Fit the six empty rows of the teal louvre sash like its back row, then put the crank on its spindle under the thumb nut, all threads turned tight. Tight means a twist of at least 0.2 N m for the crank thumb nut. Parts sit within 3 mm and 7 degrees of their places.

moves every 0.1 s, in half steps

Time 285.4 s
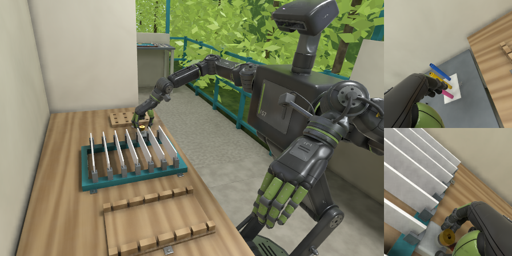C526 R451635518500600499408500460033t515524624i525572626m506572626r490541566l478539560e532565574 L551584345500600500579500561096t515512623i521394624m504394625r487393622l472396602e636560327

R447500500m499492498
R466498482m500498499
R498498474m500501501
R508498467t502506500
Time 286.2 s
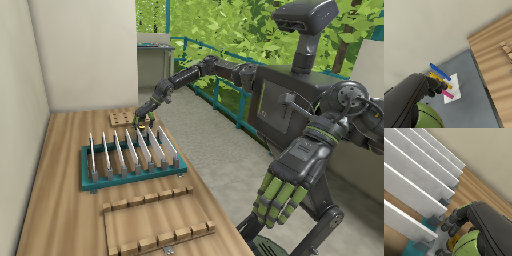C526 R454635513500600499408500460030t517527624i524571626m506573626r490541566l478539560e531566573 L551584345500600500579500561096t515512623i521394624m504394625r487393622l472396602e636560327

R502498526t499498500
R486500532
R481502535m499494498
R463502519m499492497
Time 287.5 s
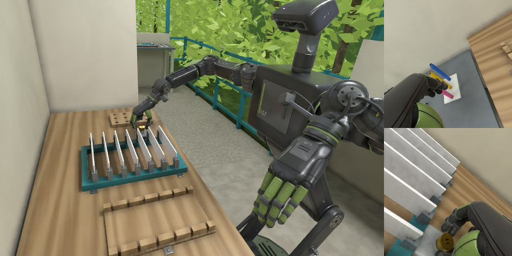C526 R449635517500600499408500460031t516524625i524571626m506570625r490541566l478539560e530566573 L551584345500600500579500561096t515512623i521394624m504394625r487393622l472396602e636560327

R504500498
R517500490
R530500484
R523498494
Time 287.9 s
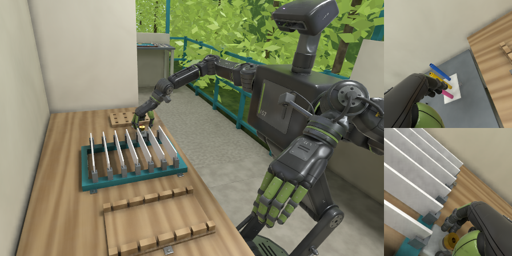C526 R453635514500600499408500460034t515523625i524571626m506575626r490541566l478539560e531565574 L551584345500600500579500561096t515512623i521394624m504394625r487393622l472396602e636560327

R509500508
R497500522m500494499
R488500528m500492499
R465502520m500491498
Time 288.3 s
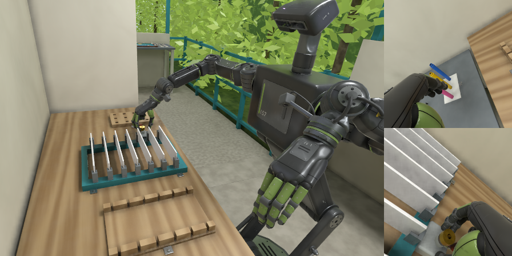C526 R451635518500600499408500460034t515523625i525572626m507572626r490541566l478539560e532565574 L551584345500600500579500561096t515512623i521394624m504394625r487393622l472396602e636560327

R447502500m500491498
R465500484m500498499
R498498474m500502501
R510496468t502507499
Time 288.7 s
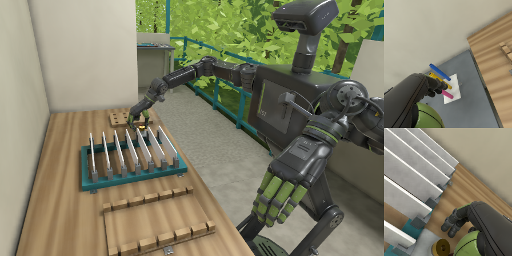C526 R446635515501600500408501461038t511517625i524571626m507569625r490541566l478539560e527567571 L551584345500600500579500561096t515512623i521394624m504394625r487393622l472396602e636560327

R512498465t505509499
R535498480t506511499
R558498503t504511499
R542500521t501502500
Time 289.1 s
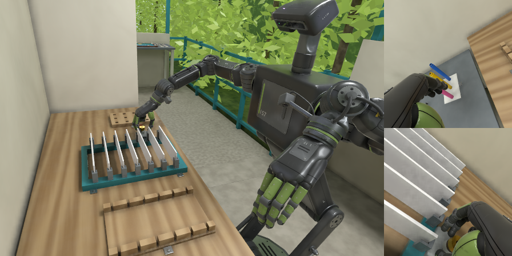C526 R454635513500600499408500460029t516526624i524571626m507572626r490541566l478539560e531566573 L551584345500600500579500561096t515512623i521394624m504394625r487393622l472396602e636560327

R505500525t499498501
R486502532t499497500m499496498
R479502534
R462502520m498492498
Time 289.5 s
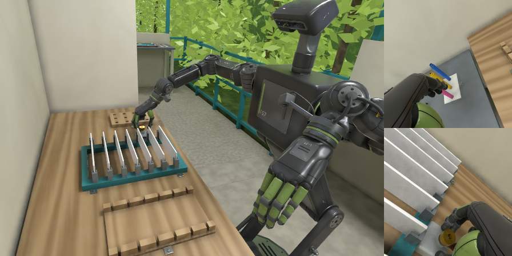C526 R451635518500600499408500460033t516524624i525572626m507573626r490541566l478539560e532565574 L551584345500600500579500561096t515512623i521394624m504394625r487393622l472396602e636560327

R447500500m499492498
R465498484m500498499
R498498474m500501500
R508498467
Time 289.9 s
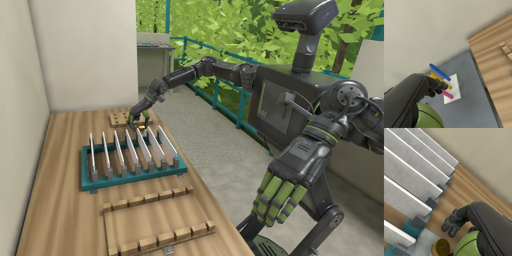C526 R446635516501600500408501461038t511517624i524571626m506569624r490541566l478539560e527567571 L551584345500600500580500561096t515512623i521394624m504394625r487393622l472396602e636560327

R510498463t505508500m500502501
R536498479t506511500
R559500501t504512499
R542500521t501503500
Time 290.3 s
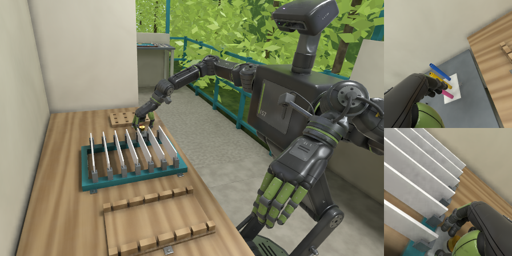C526 R454635513500600499408500460030t516527624i524571626m506572626r490541566l478539560e530566573 L551584345500600500579500561096t515512623i521394624m504394625r487393622l472396602e636560327

R504498527t499498500
R486500532m500496499
R479502534m499493498
R462502520m499491498
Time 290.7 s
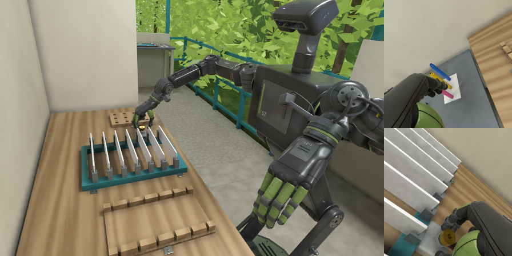C526 R451635518500600499408500460033t515524624i525572626m507572626r490541566l478539560e532565574 L551584345500600500579500561096t515512623i521394624m504394625r487393622l472396602e636560327

R447500500m499492498
R466498482m500499500
R498498474m500502501
R508498467
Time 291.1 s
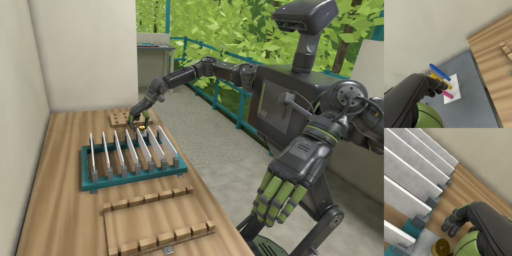C526 R446635516501600500408501461038t511517625i524571626m506569625r490541566l478539560e527567571 L551584345500600500579500561096t515512623i521394624m504394625r487393622l472396602e636560327

R510500463t505508499
R536500479t506510499
R559498501t505512499
R540498520t501503500
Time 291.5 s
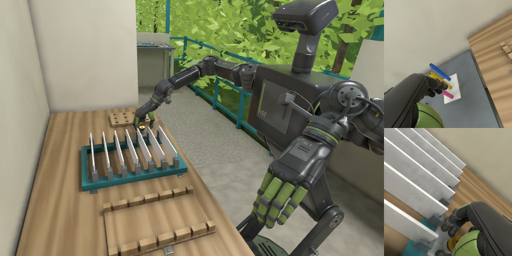C526 R454635513500600499408500460030t517526624i524571626m507572626r490541566l478539560e531566573 L551584345500600500579500561096t515512623i521394624m504394625r487393622l472396602e636560327

R503500524t499499501
R486502532t498497501
R481502535m499494498
R462502520m498492498
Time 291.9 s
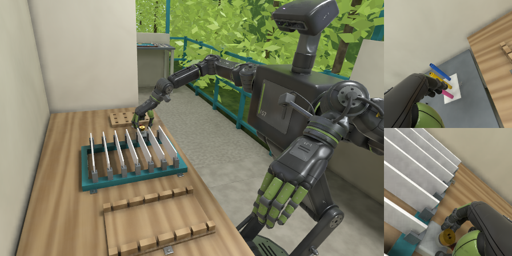C526 R451635518500600499408500460033t515524625i525572626m507572626r490541566l478539560e532565574 L551584345500600500579500561096t515512623i521394624m504394625r487393622l472396602e636560327

R448500499m499492497
R466498482m500499499
R498498474t501501499m500502500
R508498467t502506499e489498495
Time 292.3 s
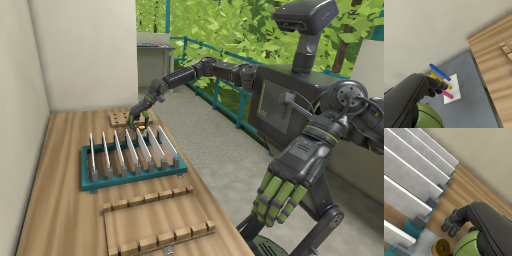C526 R446636516501600500408501461038t510517625i524571626m506569624r490541566l478539560e527568571 L551584345500600500579500561096t515512623i521394624m504394625r487393622l472396602e636560327

R510500463t505508499e489494495
R535498480t506511499e516492508
R558498503t505512499m500500501
R542500521t501503500
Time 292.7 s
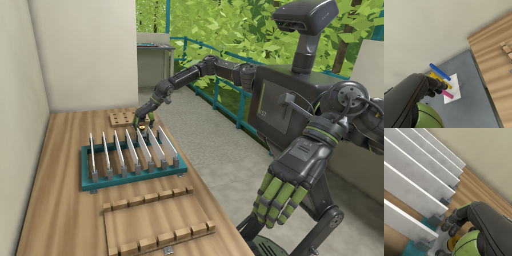C526 R454635513500600499408500460030t516526624i524571626m506573626r490541566l478539560e530566573 L551584345500600500579500561096t515512623i521394624m504394625r487393622l472396602e636560327

R503498524t499498500
R487502530
R481502535m499494498
R462502520m499492498
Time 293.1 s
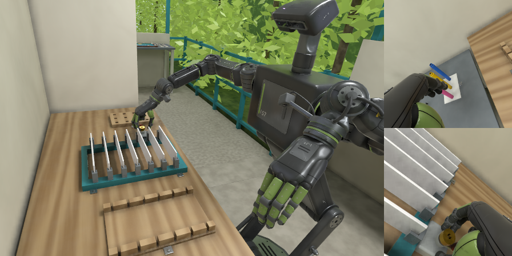C526 R451635518500600499408500460033t515524624i525572626m506572626r490541566l478539560e532565574 L551584345500600500579500561096t515512623i521394624m504394625r487393622l472396602e636560327

R448502499m500492497
R466500482m500499499
R500498478m500502500
R521498487t502506500
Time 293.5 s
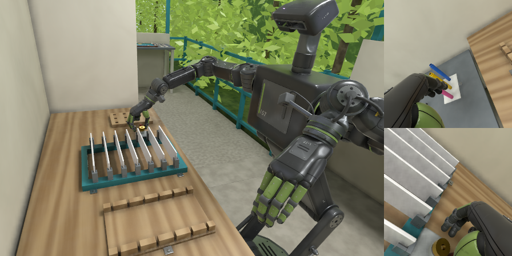C526 R447636516501600500408500461036t511518624i524571626m506569624r490541566l478539560e527567571 L551584345500600500579500561096t515512623i521394624m504394625r487393622l472396602e636560327

R524498500t505508500m500501501
R517498504t504507500
Rt501502500
Rt500499500
hold
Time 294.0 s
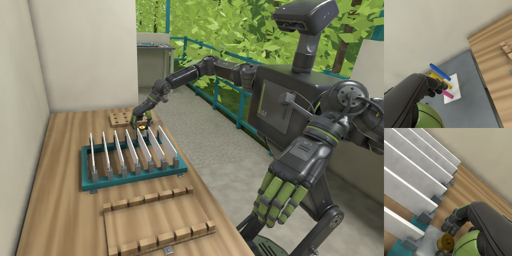C526 R449635516500600499408500460031t515524624i524571626m506570625r490541566l478539560e530566573 L551584345500600500579500561096t515512623i521394624m504394625r487393622l472396602e636560327

R503500499
R517498492
R531496487
R523496494
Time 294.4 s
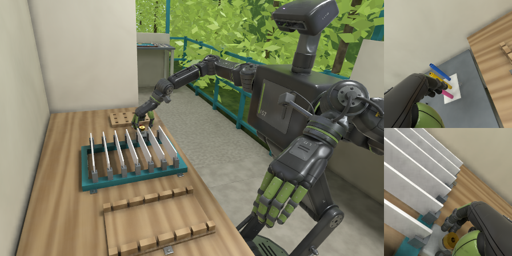C526 R453635515500600499408500460034t515524624i524571626m506575626r490541566l478539560e531566574 L551584345500600500579500561096t515512623i521394624m504394625r487393622l472396602e636560327

R509500508
R497500522m500494499
R488500528m500492498
R466502518m500491498
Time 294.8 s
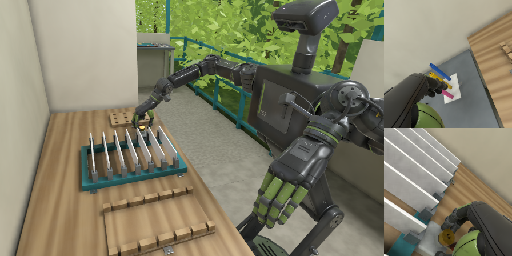C526 R451635518500600499408500460033t515524624i525572626m506572626r490541566l478539560e532565574 L551584345500600500579500561096t515512623i521394624m504394625r487393622l472396602e636560327

R448502501m500492498
R467500485m500499500
R498498474t500501500m500502501
R508498467
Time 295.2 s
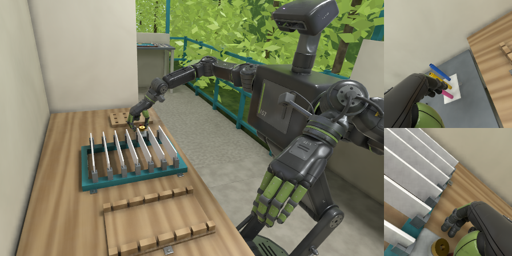C526 R446635516501600500408501461037t510517625i524571626m507569625r490541566l478539560e527567571 L551584345500600500579500561096t515512623i521394624m504394625r487393622l472396602e636560327

R512500465t505507499m500502500
R536498479t506510499
R559498501t505512499
R542500521t501503500
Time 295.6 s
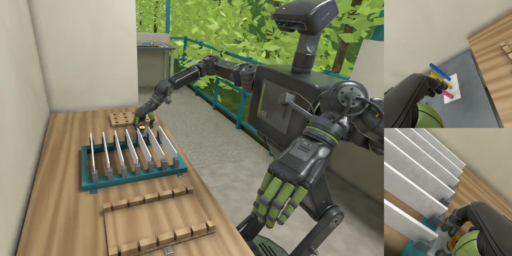C526 R454635513500600499408500460030t516526624i524571626m507573626r490541566l478539560e531566573 L551584345500600500579500561096t515512623i521394624m504394625r487393622l472396602e636560327

R504500527t499499500
R486502532
R479502534t499498500m498493499
R462502520m498491498
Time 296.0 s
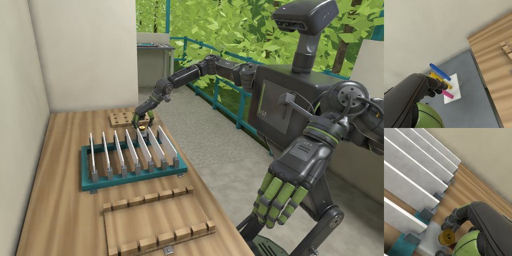C526 R451635518500600499408500460033t515524624i525572626m506572626r490541566l478539560e532565574 L551584345500600500579500561096t515512623i521394624m504394625r487393622l472396602e636560327

R447500500m499492498
R468498483t500499500m500499499
R498500474t500501500m500502501
R508498467t502505500
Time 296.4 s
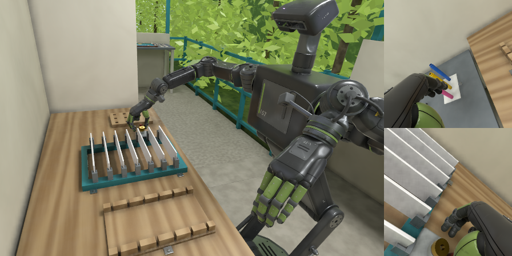C526 R446636516501600500408501461037t510517624i524571626m506569625r490541566l478539560e527567571 L551584345500600500579500561096t515512623i521394624m504394625r487393622l472396602e636560327

R512498465t505507500
R536500479t507510500
R558500500t505512499
R540500520t501503500
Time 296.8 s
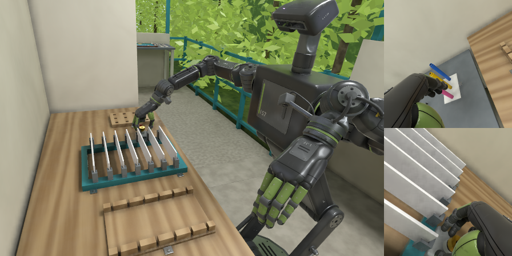C526 R454635513500600499408500460030t517526624i524571626m506573626r490541566l478539560e530566573 L551584345500600500579500561096t515512623i521394624m504394625r487393622l472396602e636560327

R505498525t499499500
R488500533t499497500
R481502535t499498500m499493498
R462502520m499491498
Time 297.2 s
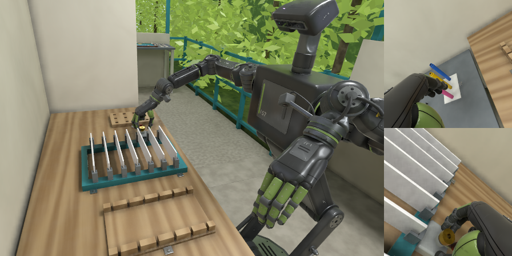C526 R451635518500600499408500460033t516524624i525573626m506572626r490541566l478539560e532565574 L551584345500600500579500561096t515512623i521394624m504394625r487393622l472396602e636560327

R447500500m500492497
R466498482m500499499
R498500474m500502501
R508498467m500503501e489498495
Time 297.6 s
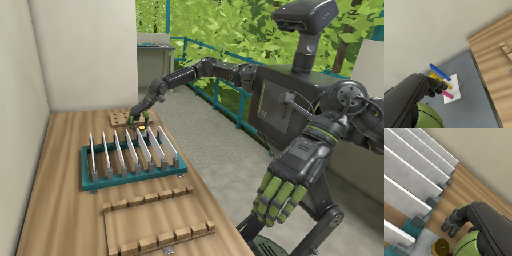C526 R446636516501600500408501461037t510517625i524571626m506569625r490541566l478539560e527568571 L551584345500600500580500561096t515512623i521394624m504394625r487393622l472396602e636560327

R512500465t505507500e489494495
R536498479t507510499e516492508
R559498501t506512498
R540500520t501503499
